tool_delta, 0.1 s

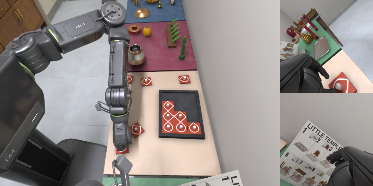R 25 426 -5, 0 100 0, 98 0 -22, 81, tips 13 -10 103, 18 89 104, 3 90 105, -11 90 102, -24 88 86. L -118 654 247, 0 100 0, -3 0 100, 13, tips 13 -22 104, 12 -58 105, 5 -36 62, -8 -34 56, -18 -33 50. Base. Camera 703, -6 80 60, 100 7 0

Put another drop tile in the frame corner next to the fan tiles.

R500500500 L504499505500500501500t500500500i500500500m500500499r500500499l500500499 B500500500
